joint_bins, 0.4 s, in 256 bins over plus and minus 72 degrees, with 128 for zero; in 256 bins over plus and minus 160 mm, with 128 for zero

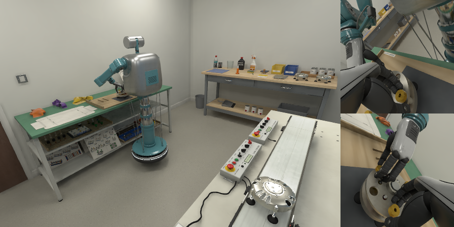R joints 31 27 -57 115 22 -72 28, 399 -46 103, 0 -1 -100, 81 59 -1, 32, tips 15 23 124, 24 70 125, 6 71 126. L joints 53 29 -67 88 87 -70 -61, 401 64 104, 0 2 -100, 31 95 2, 32, tips 15 -23 125, 24 -71 125, 6 -70 125. Torso joints 411. Base. Camera -1534 1246 739, 62 -67 -41, -75 -66 -4

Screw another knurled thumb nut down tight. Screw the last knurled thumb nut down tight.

155 133 114 100 209 143 25 86 128 128 128 128 128 128 128 128 128 104 136 140 163 59 141 235 87 128 128 128 128 128 128 128 128 128 128 128 128 128
